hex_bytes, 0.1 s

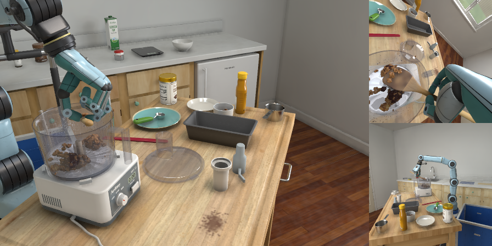R -232 325 655, -22 94 -28, 91 30 29, 0, tips 21 43 128, 22 66 130, 8 53 75, -12 52 67, -26 50 61. Camera 592, -1 45 89, 100 1 0

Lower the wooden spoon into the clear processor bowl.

8237E97CC802726826FFF800800800800800800800800800800800800800800800
